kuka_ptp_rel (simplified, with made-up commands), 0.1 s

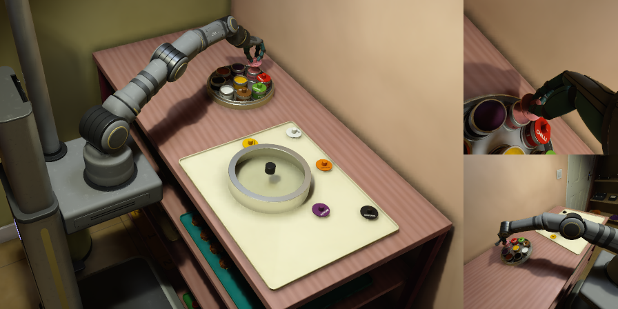R joints -19 64 19 40 -51 39 47, 698 268 91, 18 1 -98, 98 6 18, 9, tips 13 27 105, 19 48 106, 4 49 105. Torso joints 524. Base. Camera -244 -1098 1141, 40 62 -67, 86 -50 5

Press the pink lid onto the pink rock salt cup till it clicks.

PTP_REL {A1 0.21, A2 0.98, A3 0.59, A4 -1.15, A5 0.47, A6 0.33, A7 -1.20}
GRIP(0.0)
